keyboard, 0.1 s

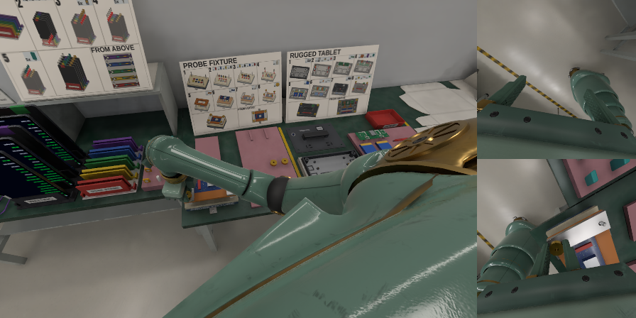R -162 547 267, 0 100 0, 12 0 99, 24. L -535 425 -153, 0 100 0, 79 0 62, 110. Base. Head -38 53. Camera 624, 0 80 60, 100 0 0

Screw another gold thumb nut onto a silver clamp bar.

R> e12 x24
